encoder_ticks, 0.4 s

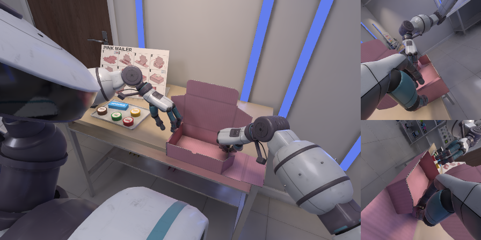R joints 77 57 -44 113 81 -59 -57, 719 -204 853, 47 0 -88, 0 100 0, 0, tips 21 46 152, 29 63 154, 6 65 154. L joints 97 48 -63 105 109 -60 -46, 681 58 905, 1 -26 -97, 1 97 -26, 31, tips 21 -32 153, 30 -83 155, 6 -84 154. Torso joints 351. Base. Camera 43 -249 1445, 76 30 -58, 39 -92 4
2924,2696,1543,3339,2975,1375,1403,0,21,46,152,29,63,154,6,65,154,3149,2595,1327,3241,3292,1360,1527,31,21,-32,153,30,-83,155,6,-84,154,351,0,0,2048

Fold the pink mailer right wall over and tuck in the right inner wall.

2923,2695,1542,3336,2974,1375,1401,0,27,69,143,29,48,148,7,59,150,3142,2589,1325,3228,3289,1361,1516,31,21,-33,153,30,-84,154,6,-83,154,351,0,0,2048
